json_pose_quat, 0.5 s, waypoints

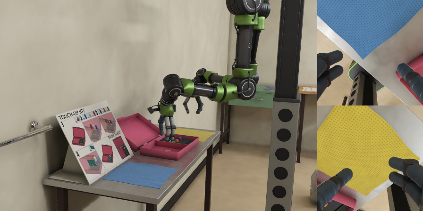R 433 -333 980, -8 20 -98, -76 -65 -7, 50, tips 0 -33 145, 12 34 146, -12 34 146. L 362 404 1008, 0 0 -100, 64 -77 0, 76, tips 0 47 146, 12 -46 147, -12 -46 147. Base. Camera -153 1942 1418, 33 -93 -17, -94 -34 2
{"right": {"position": [0.433, -0.333, 0.980], "rotation": [0.073, -0.904, 0.414, 0.080], "gripper": 0.050, "thumb": [0.000, -0.033, 0.145], "index": [0.012, 0.034, 0.146], "middle": [-0.012, 0.034, 0.146]}, "left": {"position": [0.362, 0.404, 1.008], "rotation": [0.000, 0.940, 0.340, 0.001], "gripper": 0.076, "thumb": [0.000, 0.047, 0.146], "index": [0.012, -0.046, 0.147], "middle": [-0.012, -0.046, 0.147]}, "base": [0.000, 0.000, 0.000]}

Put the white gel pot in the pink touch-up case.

{"right": {"position": [0.576, -0.187, 0.928], "rotation": [0.224, -0.784, 0.533, 0.225], "gripper": 0.052, "thumb": [0.000, -0.035, 0.145], "index": [0.012, 0.034, 0.147], "middle": [-0.012, 0.034, 0.147]}, "left": {"rotation": [0.000, 0.940, 0.340, 0.002], "thumb": [0.000, 0.048, 0.146]}}
